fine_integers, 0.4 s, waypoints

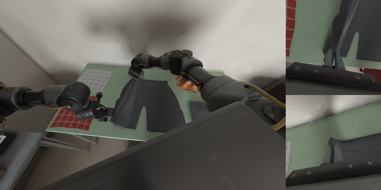R 710 -216 902, 58 -25 -78, -45 -89 -6, 8. L 409 50 955, 23 -28 -93, -48 -86 14, 10. Base. Head -22 56. Camera 117 -27 1517, 52 -21 -83, -37 -93 0
70982,-21584,90192,27810,-6939,10051,805,40918,5048,95526,28020,-6933,4389,999,0,0,0,-3830,9758

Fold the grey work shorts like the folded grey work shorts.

69139,-25129,92304,28328,-7077,10242,421,38768,515,99949,27674,-6837,4099,570,1,-1,-1,-3827,9759
